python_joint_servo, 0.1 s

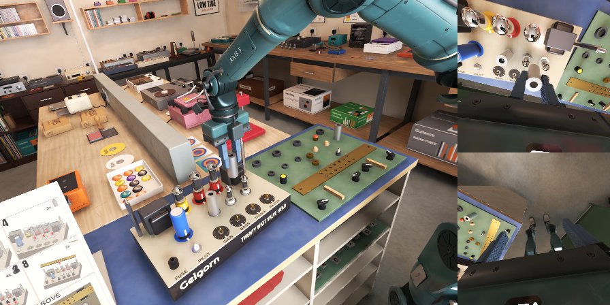R joints 102 12 -85 79 -80 99 -112, 480 -10 324, 0 0 -100, 0 -100 0, 110. L joints 45 135 -92 95 124 -55 0, 53 670 188, 1 -1 -100, 78 -62 1, 27. Torso joints 501. Base. Camera -475 520 542, 82 24 -52, 21 -97 -12
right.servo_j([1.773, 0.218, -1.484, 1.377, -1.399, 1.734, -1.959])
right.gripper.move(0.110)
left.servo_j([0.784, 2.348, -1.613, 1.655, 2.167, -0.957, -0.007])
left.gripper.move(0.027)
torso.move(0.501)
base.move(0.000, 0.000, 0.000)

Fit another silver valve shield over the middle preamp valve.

right.servo_j([1.773, 0.218, -1.485, 1.376, -1.399, 1.734, -1.960])
left.servo_j([0.813, 2.328, -1.672, 1.605, 2.163, -0.939, -0.044])
left.gripper.move(0.016)
